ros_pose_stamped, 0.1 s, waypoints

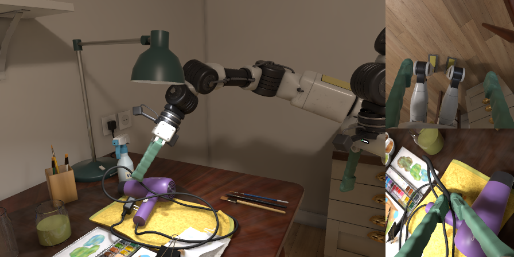R 922 -346 108, 59 21 -78, 0 -97 -25, 5. L 458 -28 115, -9 0 -100, 0 -100 0, 124. Camera 946 408 441, -23 -94 -27, -97 25 -4
right_pose: {position: {x: 0.9215, y: -0.3465, z: 0.1079}, orientation: {x: -0.943, y: 0.038, z: -0.308, w: 0.122}}
right_gripper: {position: 0.0045}
left_pose: {position: {x: 0.4576, y: -0.0279, z: 0.1149}, orientation: {x: 0.999, y: 0.001, z: -0.044, w: 0.000}}
left_gripper: {position: 0.1240}

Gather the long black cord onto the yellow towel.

right_pose: {position: {x: 0.9559, y: -0.3532, z: 0.0923}, orientation: {x: -0.939, y: 0.040, z: -0.318, w: 0.122}}
right_gripper: {position: 0.0000}
left_pose: {position: {x: 0.4575, y: -0.0274, z: 0.1151}, orientation: {x: 0.999, y: 0.001, z: -0.040, w: 0.003}}
